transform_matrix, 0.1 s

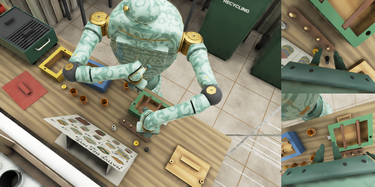R 335 17 182, -12 4 -99, 37 93 -1, 25. L 535 125 76, 0 0 -100, -17 99 0, 38. Base. Camera 884 99 1175, -47 -5 -88, -22 97 7
right matrix: -0.919 0.375 -0.122 0.335 0.373 0.927 0.040 0.017 0.128 -0.008 -0.992 0.182; gripper: 0.025
left matrix: -0.986 -0.169 0.004 0.535 -0.169 0.986 0.000 0.125 -0.004 -0.001 -1.000 0.076; gripper: 0.038
base: 0.000 0.000 0.000

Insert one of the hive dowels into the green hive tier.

right matrix: -0.919 0.375 -0.122 0.335 0.373 0.927 0.041 0.017 0.129 -0.008 -0.992 0.182
left matrix: -0.985 -0.173 0.004 0.535 -0.173 0.985 0.000 0.126 -0.004 -0.001 -1.000 0.070
